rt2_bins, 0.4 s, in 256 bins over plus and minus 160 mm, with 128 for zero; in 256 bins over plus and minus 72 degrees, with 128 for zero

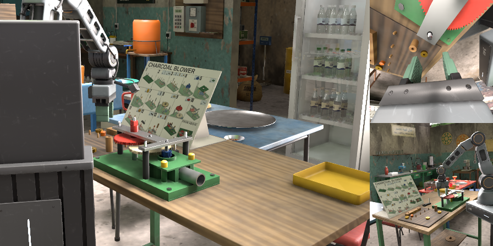R 342 -182 146, -1 0 -100, -96 29 1, 48. Base. Camera -1087 -109 474, 95 -22 -24, -22 -97 1

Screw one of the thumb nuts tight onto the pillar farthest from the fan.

0 166 157 85 128 128 153 125 128 128 128
